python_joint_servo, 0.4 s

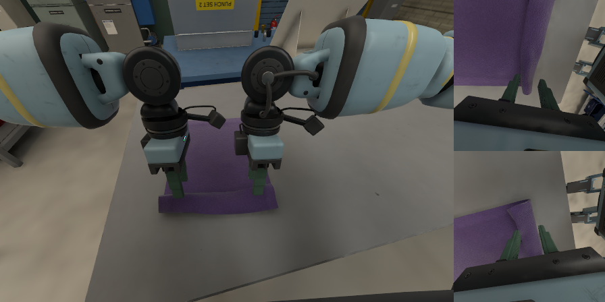R joints 140 26 -97 107 -61 89 -11, 410 -75 79, -29 -1 -96, -96 -1 29, 38. L joints 138 28 -94 108 117 -91 -10, 411 84 80, -28 0 -96, -96 0 28, 38. Torso joints 281. Base. Head -3 48. Camera 230 -4 380, 67 -3 -74, -5 -100 0
right.servo_j([2.447, 0.451, -1.699, 1.870, -1.058, 1.552, -0.199])
right.gripper.move(0.038)
left.servo_j([2.404, 0.486, -1.642, 1.890, 2.049, -1.593, -0.176])
left.gripper.move(0.038)
torso.move(0.281)
base.move(0.000, 0.000, 0.000)
head.move(-0.052, 0.840)

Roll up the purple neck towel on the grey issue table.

right.servo_j([2.541, 0.482, -1.720, 2.174, -1.272, 1.414, 0.063])
left.servo_j([2.497, 0.517, -1.670, 2.198, 1.841, -1.462, 0.074])
torso.move(0.279)
